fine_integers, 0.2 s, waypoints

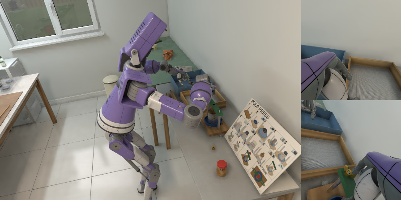R 508 -49 183, 1 0 -100, 72 69 1, 34, tips 15 17 124, 13 89 125, 6 43 74, -10 40 66. L 456 285 140, 22 -60 -77, -94 -34 0, 27, tips 15 -18 124, 15 -76 126, 6 -43 74, -10 -40 66. Base. Camera 33 -1211 998, 7 84 -54, 98 -16 -12
50782,-4914,18262,12367,28815,117,3367,1495,1736,12415,1337,8882,12497,639,4323,7409,-980,4035,6588,45623,28510,14038,21587,-15097,7755,2654,1506,-1806,12409,1525,-7602,12551,647,-4317,7423,-991,-4037,6569,0,0,0

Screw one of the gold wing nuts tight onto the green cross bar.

52177,-4236,19845,12820,28649,394,1197,1428,1802,12374,1945,4636,11582,636,4324,7420,-977,3990,6551,45409,28421,14197,21595,-15117,7778,2652,1513,-1789,12410,1525,-7579,12475,647,-4318,7432,-997,-4083,6530,5,-12,-3
